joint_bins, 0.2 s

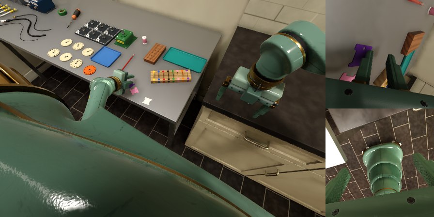R joints 101 19 -107 104 -112 89 -123, 405 -47 219, 0 0 -100, 0 -100 0, 110. L joints -10 5 30 102 52 -54 71, 415 437 26, 80 6 -60, 60 5 80, 24. Torso joints 438. Camera 91 34 606, 40 25 -88, 53 -85 0

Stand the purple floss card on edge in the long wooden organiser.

128 128 128 127 128 128 128 255 124 129 129 128 132 132 124 56 128
